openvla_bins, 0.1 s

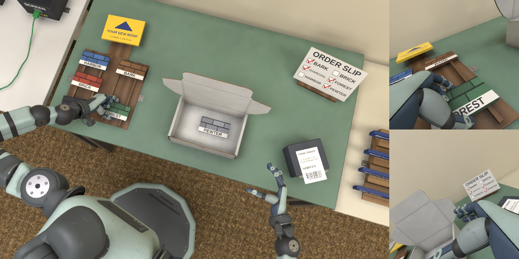R 194 145 968, -73 -62 28, 68 -69 24, 81, tips 13 -10 103, 18 89 104, 3 90 105, -11 90 102. L -302 -76 1230, 52 35 78, -30 93 -21, 35, tips 12 -6 105, 13 -72 105, 5 -37 59, -8 -34 52. Base. Camera 1190, -1 -23 -97

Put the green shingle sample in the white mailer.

128 128 128 128 128 128 255 128 128 128 128 128 128 128 128 128 128 128 128 129 126 118 128 128 128 63 128 128 128 128 128 128 128 128 127 128 128 128 128 128 128
